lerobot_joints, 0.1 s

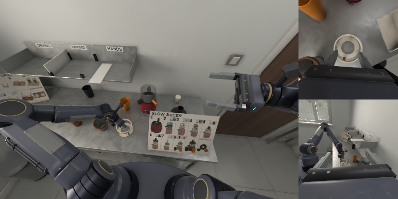R joints 15 -12 -6 108 60 89 66, 342 -175 1347, 26 95 -16, 95 -23 19, 110. L joints 56 43 51 123 97 -39 21, 413 246 903, 23 -15 -96, -53 -85 0, 66. Torso joints 585. Base. Head 6 48. Camera 50 9 1597, 66 7 -75, 10 -99 0
{"right_j1.pos": 14.5, "right_j2.pos": -12.2, "right_j3.pos": -6.0, "right_j4.pos": 108.3, "right_j5.pos": 59.9, "right_j6.pos": 89.5, "right_j7.pos": 65.9, "right_grip.pos": 100, "left_j1.pos": 55.7, "left_j2.pos": 43.4, "left_j3.pos": 51.3, "left_j4.pos": 123.2, "left_j5.pos": 97.1, "left_j6.pos": -39.0, "left_j7.pos": 20.8, "left_grip.pos": 60, "t1.pos": 585.3, "forward.pos": 0.0, "left.pos": 0.0, "turn_left.pos": 0.0, "pan.pos": 6.0, "tilt.pos": 48.4}

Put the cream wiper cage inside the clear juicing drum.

{"right_j1.pos": 14.5, "right_j2.pos": -12.2, "right_j3.pos": -6.1, "right_j4.pos": 108.4, "right_j5.pos": 59.9, "right_j6.pos": 89.4, "right_j7.pos": 65.8, "right_grip.pos": 100, "left_j1.pos": 56.2, "left_j2.pos": 44.0, "left_j3.pos": 50.3, "left_j4.pos": 123.6, "left_j5.pos": 95.4, "left_j6.pos": -38.2, "left_j7.pos": 21.2, "left_grip.pos": 60, "t1.pos": 586.1, "forward.pos": 0.1, "left.pos": 0.0, "turn_left.pos": 0.0, "pan.pos": 6.0, "tilt.pos": 48.4}
